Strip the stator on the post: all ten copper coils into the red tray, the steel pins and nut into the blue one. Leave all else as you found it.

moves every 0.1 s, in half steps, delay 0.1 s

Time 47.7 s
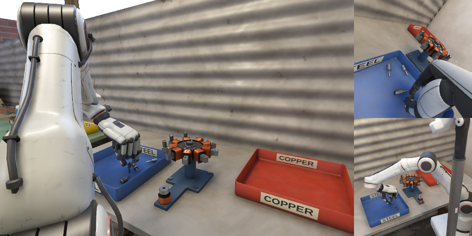C514 R447592431500600500598500480008t522546676i522587678m510565589r486560580l469559572e447485344

R506452499t499500500m499499506r500498508l501497508
R518428501500498500500m500496507r500499504
R534414503500496500500i500499500m500497507r500500503l500500504
R552414506500492500500m500499505r500500503l501500503
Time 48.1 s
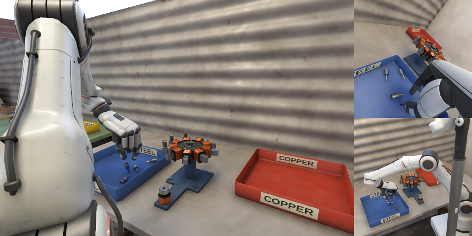C514 R449583431500600500598500480007t521546676i522588678m509561597r486558589l469556580e448482341

R566422508500488500500m500500503r500500503
R575432510500484500500m500501503r500500503l501500502
R581436512500482500500
R585442511500480498500m500501502l500500501
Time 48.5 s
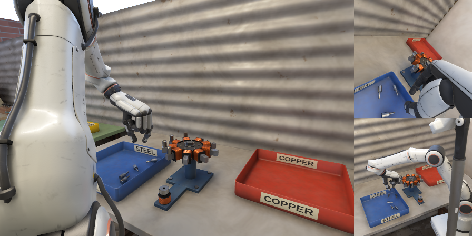C514 R464564434499600500600501491006t521546676i522587678m509560603r486557593l470556584e457475333

R591452512500480498500m500501502
R597466513500480498500
R599480515500482498500
R599490515502484498500
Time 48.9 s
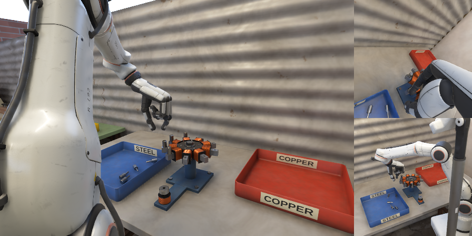C514 R482556437499600500600501504007t521546676i522587678m509561605r486558593l470556584e462473329

R597500515502488498500
R583516511502492498500
R562528507
R532534503
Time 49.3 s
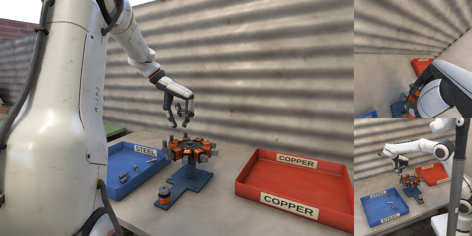C514 R502556441499600499599501514007t521546676i522587678m509562605r486558593l470556584e468473329

R508536499502500498500
R498534498
R498526498
R501514496
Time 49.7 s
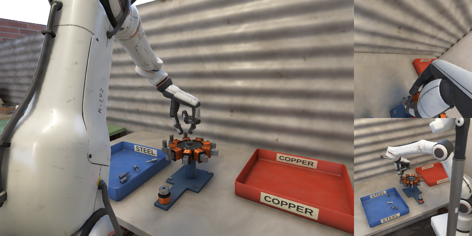C514 R506564442500600500599500515007t521546676i522587678m509562605r486558593l470556584e469474331

hold
hold
R498498498
hold
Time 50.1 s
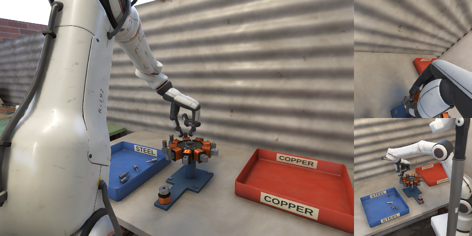C514 R507566442500600500599500515007t521546676i522587678m509562605r486558593l470556584e469474331

hold
hold
R498498498
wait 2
R501498496
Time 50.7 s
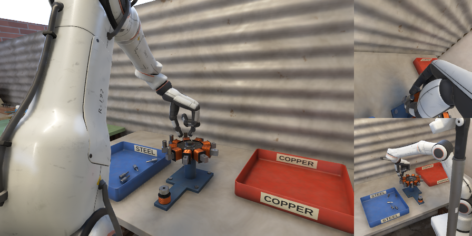C514 R506566442500600500599500515007t521546676i522587678m509562605r486558593l470556584e469474332

hold
Rt500503500i500496500
hold
Rt500503500i500495500
Rt500503500i499500500
Rt500501500i500498499
Rt501510497i502489496m500500497r500500498l501500498
Rt502518494i504480493m500499495r500500496l501500496
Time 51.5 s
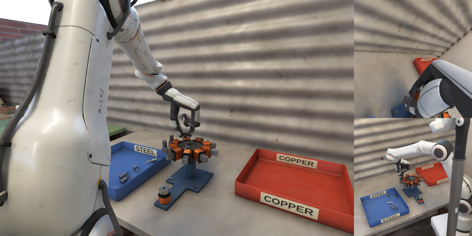C514 R506566442500600500599500515003t521549676i522584678m509562606r486558593l470556584e469474332

Rt502523492i504476491r500500496
R500490498t502522492m500500495r500500496l501501496
R500478498m500500495r500500496l501501496
R500466498m500500496r500501496
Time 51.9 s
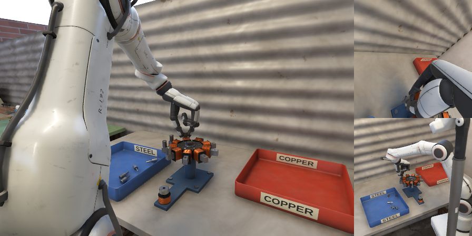C514 R506566442500600500599500515000t522550676i523582678m509561600r486557589l470556580e469474332

R500458498m500500496r500501496l500501497
R499456496m500500496r500501496l500501497
R499462496m500500496r499501496l500501497
R484462500t502522492m500500496r499501497l500501497
